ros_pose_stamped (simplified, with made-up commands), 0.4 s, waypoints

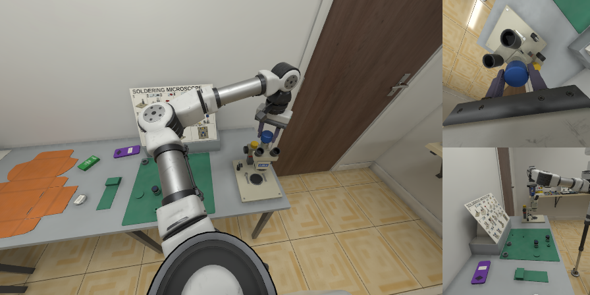R 658 -245 294, 0 0 -100, 63 78 0, 46. Base. Camera 250 -11 678, 69 -9 -72, -13 -99 0
pose: {position: {x: 0.6582, y: -0.2449, z: 0.2937}, orientation: {x: -0.335, y: -0.942, z: 0.001, w: 0.002}}
gripper: {position: 0.0464}
base: {forward: 0.0000, left: 0.0000, turn_left: 0.000}

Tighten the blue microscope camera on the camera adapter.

pose: {position: {x: 0.6588, y: -0.2448, z: 0.2927}, orientation: {x: -0.335, y: -0.942, z: 0.001, w: 0.002}}
gripper: {position: 0.0334}
base: {forward: 0.0000, left: -0.0001, turn_left: 0.000}
